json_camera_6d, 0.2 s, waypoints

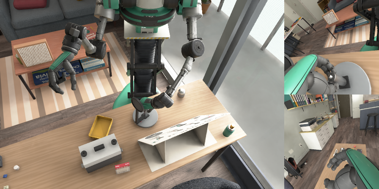R -276 -21 765, 31 94 14, -89 34 -31, 27, tips 15 26 125, 24 67 126, 7 68 126, -10 40 66, -21 39 59. L 21 89 1207, -5 59 81, 88 41 -25, 19, tips 15 -29 124, 24 -64 125, 6 -62 125, -10 -43 56, -22 -42 51. Base. Camera 1109, 4 -59 -80
{"right": {"position": [-0.276, -0.021, 0.765], "rotation": [0.336, 0.026, -0.942, -0.890, 0.338, -0.308], "gripper": 0.027, "thumb": [0.015, 0.026, 0.125], "index": [0.024, 0.067, 0.126], "middle": [0.007, 0.068, 0.126], "ring": [-0.010, 0.040, 0.066], "little": [-0.021, 0.039, 0.059]}, "left": {"position": [0.021, 0.089, 1.207], "rotation": [0.476, -0.697, 0.537, 0.878, 0.411, -0.246], "gripper": 0.019, "thumb": [0.015, -0.029, 0.124], "index": [0.024, -0.064, 0.125], "middle": [0.006, -0.062, 0.125], "ring": [-0.010, -0.043, 0.056], "little": [-0.022, -0.042, 0.051]}, "base": [0.000, 0.000, 0.000]}

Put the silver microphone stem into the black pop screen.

{"right": {"position": [-0.276, -0.021, 0.765], "rotation": [0.336, 0.026, -0.941, -0.890, 0.337, -0.308], "gripper": 0.028, "thumb": [0.015, 0.026, 0.124], "index": [0.024, 0.067, 0.126], "middle": [0.007, 0.069, 0.125], "ring": [-0.010, 0.040, 0.066], "little": [-0.021, 0.039, 0.059]}, "left": {"position": [0.023, 0.090, 1.207], "rotation": [0.043, -0.805, 0.592, 0.998, 0.065, 0.017], "gripper": 0.022, "thumb": [0.014, -0.027, 0.124], "index": [0.024, -0.065, 0.124], "middle": [0.006, -0.064, 0.125], "ring": [-0.010, -0.042, 0.056], "little": [-0.021, -0.041, 0.052]}, "base": [0.000, 0.000, 0.000]}
